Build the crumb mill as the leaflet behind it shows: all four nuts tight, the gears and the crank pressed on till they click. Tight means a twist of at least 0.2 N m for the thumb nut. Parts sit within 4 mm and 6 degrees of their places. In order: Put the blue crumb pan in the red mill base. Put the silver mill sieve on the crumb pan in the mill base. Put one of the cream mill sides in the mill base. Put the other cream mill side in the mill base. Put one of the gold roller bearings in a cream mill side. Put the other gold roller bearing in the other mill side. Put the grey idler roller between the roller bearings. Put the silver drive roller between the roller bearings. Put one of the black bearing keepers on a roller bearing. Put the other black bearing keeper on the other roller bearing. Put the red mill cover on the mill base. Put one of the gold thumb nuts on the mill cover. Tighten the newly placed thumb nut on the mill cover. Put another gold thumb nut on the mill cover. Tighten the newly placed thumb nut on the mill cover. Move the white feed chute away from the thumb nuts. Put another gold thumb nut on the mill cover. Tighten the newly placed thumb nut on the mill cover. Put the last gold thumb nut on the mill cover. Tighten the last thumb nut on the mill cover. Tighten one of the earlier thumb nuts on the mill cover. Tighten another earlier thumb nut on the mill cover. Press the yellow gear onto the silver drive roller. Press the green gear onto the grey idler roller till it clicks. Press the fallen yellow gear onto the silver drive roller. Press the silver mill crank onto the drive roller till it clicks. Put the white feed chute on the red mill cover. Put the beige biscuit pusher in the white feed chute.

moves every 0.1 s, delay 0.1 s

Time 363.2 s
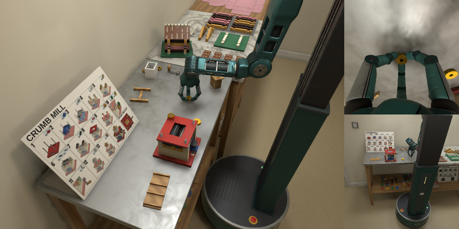C543 R522701497500600500506500400022t500481652i517510652m484509652e589640474

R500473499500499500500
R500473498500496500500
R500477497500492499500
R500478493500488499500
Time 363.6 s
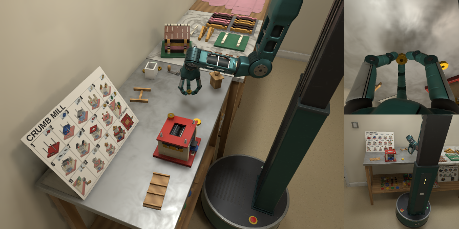C543 R522689496500600500512500401022t500481652i517510652m484509652e589640474

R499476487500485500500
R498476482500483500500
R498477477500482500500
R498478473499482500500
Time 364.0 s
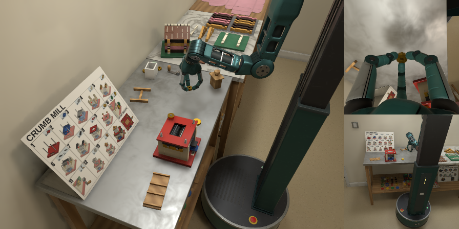C543 R521678489500600501537501407011t500486650i512507650m489506650e591640473

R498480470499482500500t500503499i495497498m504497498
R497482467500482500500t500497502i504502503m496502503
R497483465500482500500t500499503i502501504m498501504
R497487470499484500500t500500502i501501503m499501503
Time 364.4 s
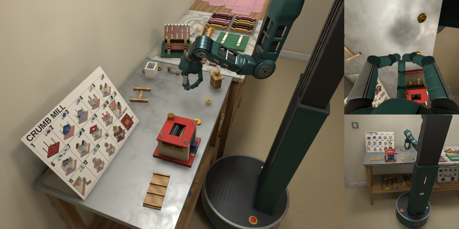C543 R521670474500600501561501420011t500486652i512507652m489506652e590640472

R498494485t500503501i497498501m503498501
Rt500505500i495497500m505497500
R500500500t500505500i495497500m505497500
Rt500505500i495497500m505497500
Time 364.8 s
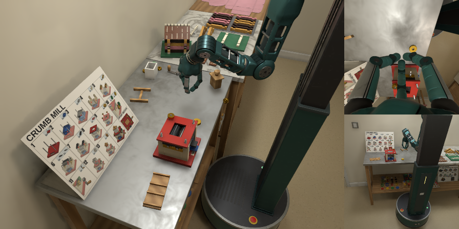C543 R520668470500600500566500425004t500490653i509505653m492505653e589640471

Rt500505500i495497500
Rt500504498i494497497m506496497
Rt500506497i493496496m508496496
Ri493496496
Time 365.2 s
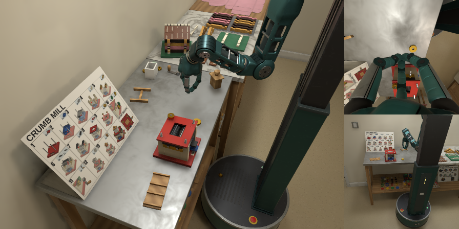C543 R520668470500600500566500425000t500492653i507504654m493504654e589640471

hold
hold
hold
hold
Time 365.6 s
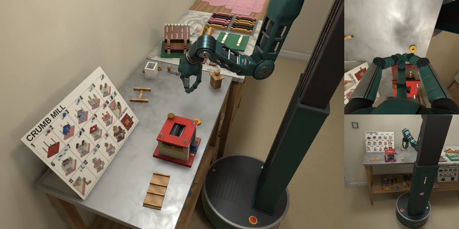C543 R520668470500600500566500425000t500492653i507504654m494504654e589640471

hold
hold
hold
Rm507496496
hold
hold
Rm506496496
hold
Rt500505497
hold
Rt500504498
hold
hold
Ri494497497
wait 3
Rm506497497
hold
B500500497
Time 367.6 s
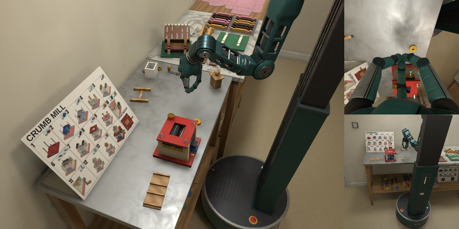C543 R520668470500600500566500425000t500492653i507504654m493504654e589640471

Ri495497496 B500500490
B500500482
B500500475
R500500501 B500500468
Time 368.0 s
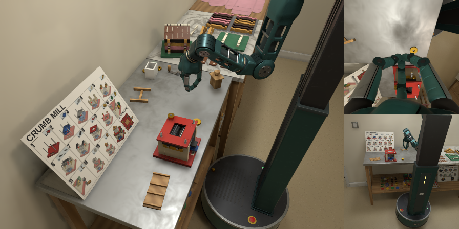C543 R520668475500600500562500422000t500492653i507504653m494504654e590640473

B500500460
B500500454
B500500448
B500500442
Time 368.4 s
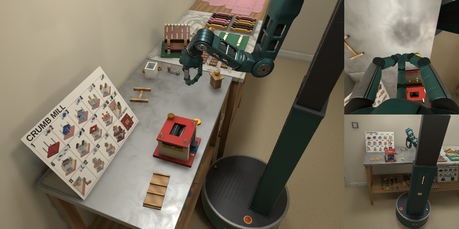C543 R522668488500600500551500414000t500492653i507504653m494504654e591640476

R501500501 B500500437
Rm505497496 B500500433
B500500428
Rt500504498m505497497 B500500424
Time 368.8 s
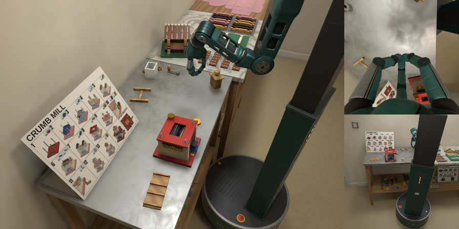C543 R529668507500600500533500406000t500492653i507504653m493504653e594640481

B500500422
B500500420
B500500418
Rt500503498 B500500416
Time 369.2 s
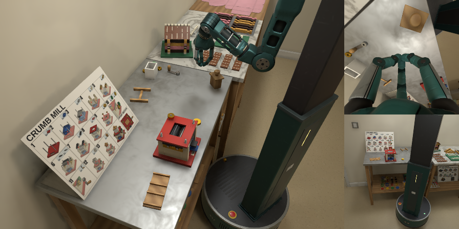C543 R543668529500600500506500400000t500492653i507504653m493504653e598640486

B500500416
B500500417
B500500418
B500500420
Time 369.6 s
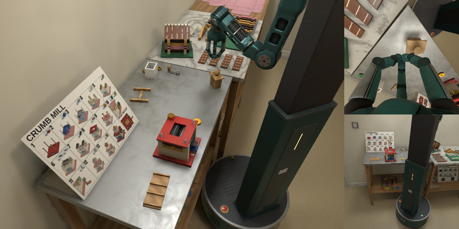C543 R559668543500600500484500401000t500492652i507504653m493504653e603640490

B500500422
B500500425
B500500429
Rm505497497 B500500433
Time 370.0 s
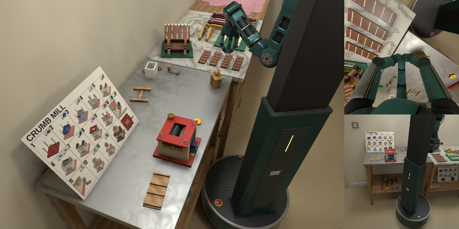C543 R580668555500600500459500409000t500492652i507504653m493504653e609640493

B500500439
B500500445
B500500450
B500500456
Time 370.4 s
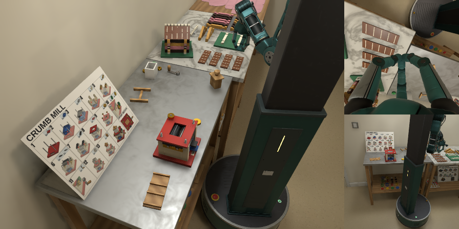C543 R594668560500600500446500416000t500492652i507504653m493504653e614640493

R499500500 B500500463
B500500470
B500500478
B500500485
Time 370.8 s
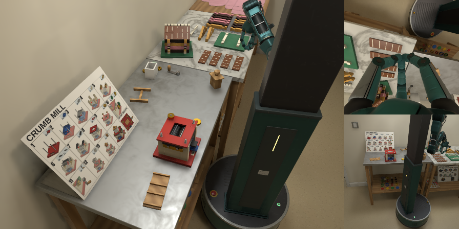C543 R603668561500600500438500421000t500492652i507504653m493504653e616640494

R499500500 B500500492
hold
hold
hold
hold
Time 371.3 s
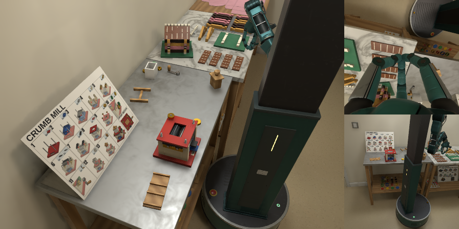C543 R604668562500600500437500422000t500492652i507504653m493504653e617640494

hold
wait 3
R501498499500505500500t500501499i497498498m502499498
R502497497500511500500t500492500i506503500m494504500
R504499495500515500500t500483500i515508500m485509500
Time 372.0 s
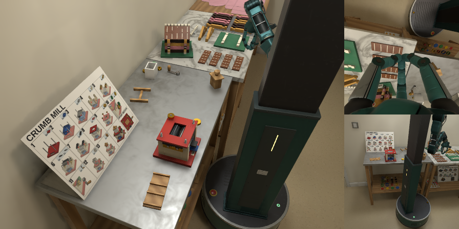C543 R604668561500600500432500427002t500490652i508504652m492504652e616640494

R507504492500517500500t500482500i517510500m482510500
R509509489500518500500m487508500
R511513486500519500500i506504500m494504500
R512517484500518500500t500499500
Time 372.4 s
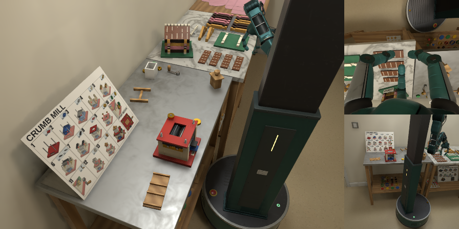C543 R608671556500600500414500448039t500473652i524514652m476514653e618640492

R513520483500518500500
R513523482499518500500m501500500
R514524482499518500500t500501500i499500500
R515526481500518500500
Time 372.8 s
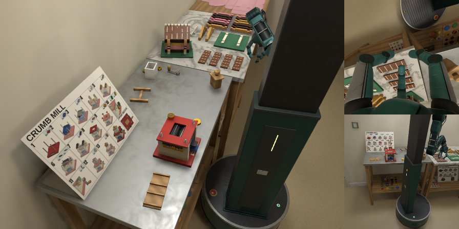C543 R614681549500600500404500473039t500473652i524514652m476514653e621640485

R515527480500518500500m501499500
R515528479500518499500
R515529480500518499500
R515530480500518500500
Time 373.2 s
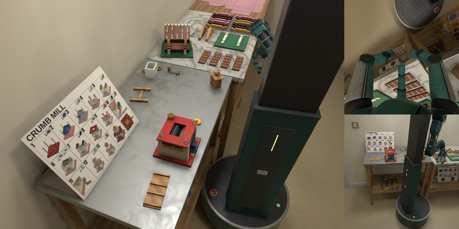C543 R620693540500600500400500501037t500473652i523513652m477513653e623640477

R515531480500518500500
R515531480500518500500
R515531481500518500500
R514530481500518500500
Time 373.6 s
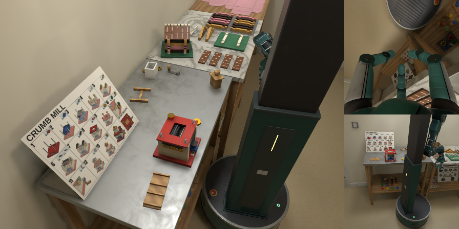C543 R627707531500600500404500528037t500473652i523513652m477513653e623639472

R513530482500518500500
R513530483500518500500
R512529483500518500500
R511527485500518499500
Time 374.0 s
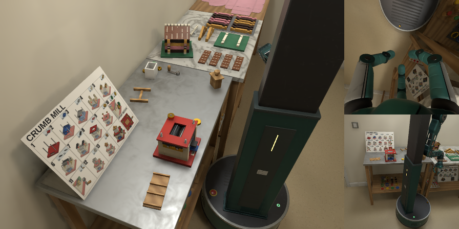C543 R633722523499600500417499556037t500473652i523513652m477513652e621639471

R510526487500518499500
R508522491500516500500
R505518493500514500500
R504514495499512500500
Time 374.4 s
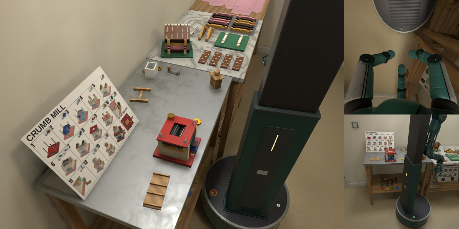C543 R636731519500600500431500573037t500473652i523513652m477513652e619639475

R502510498500510500500
R501505499500506500500
hold
hold
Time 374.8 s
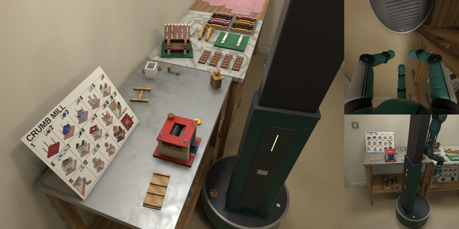C543 R637733518500600500438500579037t500473652i523513652m477513652e619640477

hold
R500502500
R500505500e500506500
R500509500e500511499
R500513500e500515499
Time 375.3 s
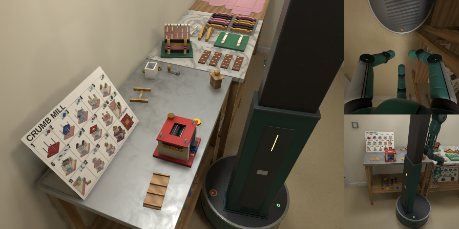C543 R637736518500600500438500579037t500473652i523513652m477513652e619642477

R500516500e500517500
R500520500e500519501
R500523500e500520503
R500525501e501520504
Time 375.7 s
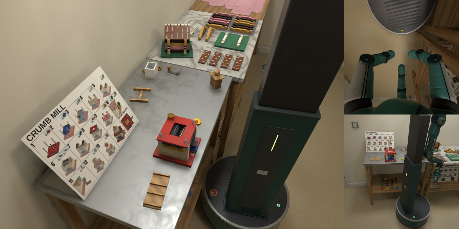C543 R637746518500600500438500579037t500473652i523513652m477513652e619650478

R500522500e500520502
R499520500e500520500
R500519499e500520499
R500519500e500520500
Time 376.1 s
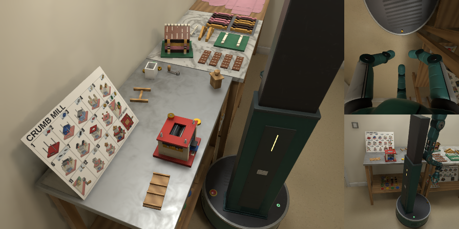C543 R637755518500600500438500579037t500473652i523513652m477513652e619659478

R500520500e500520500
R500520500e500520500
R500520500e500520500
R500520500e500520500
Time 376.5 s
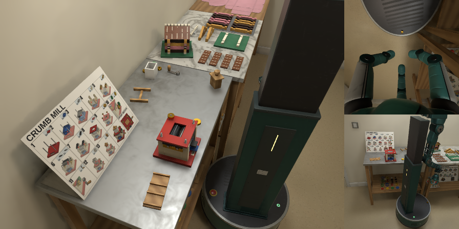C543 R637763518500600500438500579037t500473652i523513652m477513652e619667478

R500519500e500520500
R500519500e500520499
R500521500e500521500
R500520500e500521500
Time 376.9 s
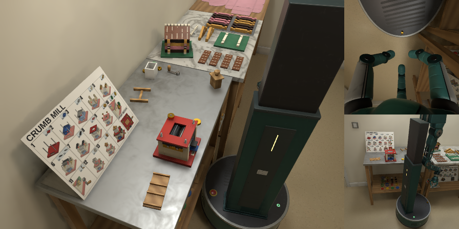C543 R637772518500600500438500579037t500473652i523513652m477513652e619676478

R500519500e500520499
R500521500e500520500
R500521500e500521500
R500521500e500521500
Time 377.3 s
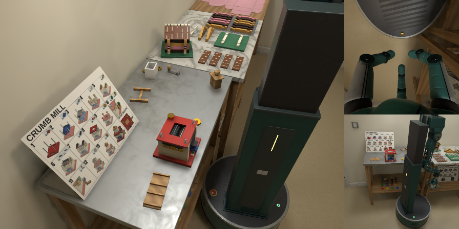C543 R637782519500600500438500579037t500473652i523513652m477513652e619685478

R500520499e500521499
R500520500e500521500
R500521500e500521500
R500521500e500521500
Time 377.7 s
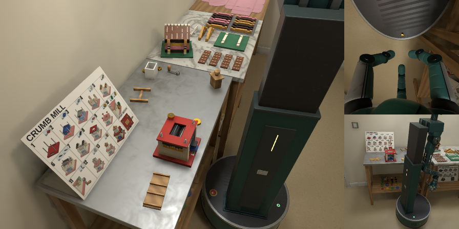C543 R637790518500600500438500579037t500473652i523513652m477513652e619695478

R500520500e500521500
R500520500e500520500
R500520500e500520500
R500520500e500520500
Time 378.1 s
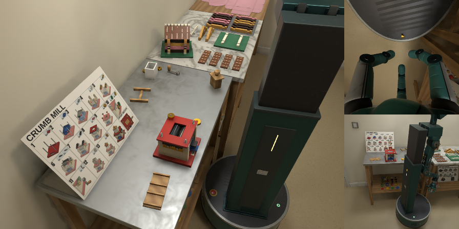C543 R637799518500600500438500579037t500473652i523513652m477513652e619703478

R500520500e500520500
R500520500e500520500
R500520500e500520500
R500519500e500520499
